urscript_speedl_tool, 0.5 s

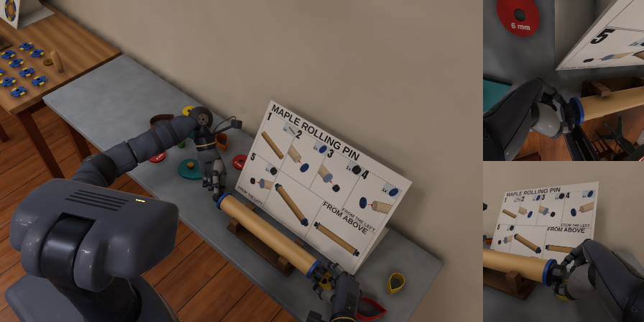R 203 935 427, -33 64 69, 62 -41 67, 20, tips 14 22 125, 14 70 126, 7 43 74, -10 40 66, -21 39 60. L -62 938 672, 7 25 -96, -24 -93 -26, 20, tips 15 -22 125, 15 -70 126, 7 -44 74, -10 -40 66, -21 -39 59. Base. Camera 1795, 0 76 65, 100 0 0

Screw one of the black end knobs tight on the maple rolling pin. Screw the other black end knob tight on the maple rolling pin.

speedl(in_tool([-0.001, 0.002, 0.002, 0.37, 0.00, 0.38]), a=5) # right
rq_move(246) # right
set_thumb([0.005, 0.047, -0.015]) # right
set_index([0.008, -0.046, -0.018]) # right
set_middle([0.000, 0.000, -0.009]) # right
set_ring([0.000, 0.001, -0.009]) # right
set_little([0.003, 0.000, -0.007]) # right
speedl(in_tool([0.000, 0.003, 0.001, 0.33, 0.00, 0.33]), a=5) # left
rq_move(248) # left
set_thumb([0.004, -0.052, -0.019]) # left
set_index([0.008, 0.050, -0.020]) # left
set_middle([0.000, 0.000, -0.010]) # left
set_ring([0.000, -0.001, -0.011]) # left
set_little([0.001, -0.001, -0.008]) # left
set_base([0.000, 0.000, 0.000])
